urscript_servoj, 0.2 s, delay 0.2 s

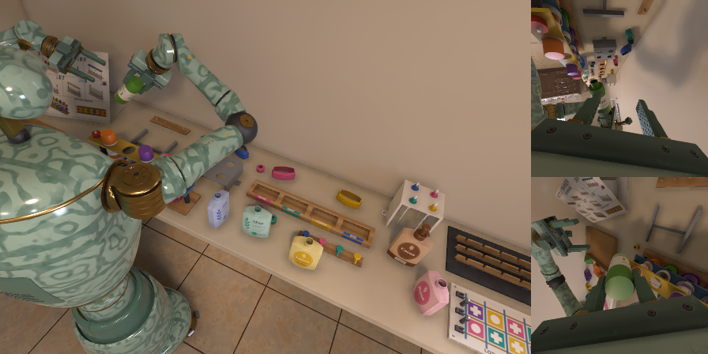R joints 95 37 -60 104 -95 88 33, 451 -32 366, 3 72 -69, 21 -68 -70, 43. L joints 110 55 -93 92 -48 68 74, 516 141 352, 5 -90 -44, 91 -13 38, 62. Torso joints 342. Base. Camera -314 -554 902, 67 7 -74, 18 -98 8
servoj([1.6651, 0.6403, -1.0534, 1.8233, -1.6596, 1.5287, 0.5840]) # right
rq_move(155) # right
servoj([1.9114, 0.9543, -1.6280, 1.6104, -0.8322, 1.1796, 1.2958]) # left
rq_move(112) # left
set_torso([0.342])
set_base([0.000, 0.000, 0.0000])

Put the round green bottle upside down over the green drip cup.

servoj([1.9132, 0.4958, -1.2533, 1.8741, -1.7927, 1.8070, 0.9153]) # right
rq_move(165) # right
servoj([2.0529, 1.0011, -1.7068, 1.6464, -1.0910, 1.2990, 1.0166]) # left
set_torso([0.344])
set_base([0.000, 0.000, -0.0001])
